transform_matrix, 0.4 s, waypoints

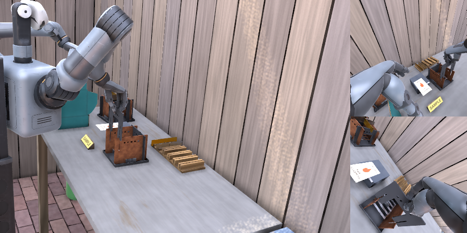R 371 -158 229, -1 -22 -98, 99 -14 2, 0, tips 17 42 123, 24 56 125, 6 53 123, -13 50 121. L 418 164 331, -21 -41 -89, -86 51 -4, 96, tips 17 13 122, 29 -106 123, 6 -107 125, -18 -107 121. Camera -645 -1295 751, 74 59 -33, 65 -75 10
right matrix: 0.145 0.989 -0.008 0.371 0.965 -0.144 -0.218 -0.158 -0.217 0.024 -0.976 0.229; gripper: 0.000; thumb: 0.017 0.042 0.123; index: 0.024 0.056 0.125; middle: 0.006 0.053 0.123; ring: -0.013 0.050 0.121
left matrix: -0.471 -0.857 -0.210 0.418 -0.751 0.514 -0.414 0.164 0.463 -0.037 -0.886 0.331; gripper: 0.096; thumb: 0.017 0.013 0.122; index: 0.029 -0.106 0.123; middle: 0.006 -0.107 0.125; ring: -0.018 -0.107 0.121

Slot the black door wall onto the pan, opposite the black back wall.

right matrix: 0.151 0.988 0.018 0.369 0.965 -0.143 -0.219 -0.161 -0.214 0.050 -0.976 0.184; thumb: 0.022 0.078 0.102; index: 0.022 0.032 0.114; middle: 0.006 0.044 0.118; ring: -0.013 0.045 0.118
left matrix: -0.471 -0.857 -0.210 0.419 -0.751 0.514 -0.414 0.165 0.463 -0.037 -0.886 0.331
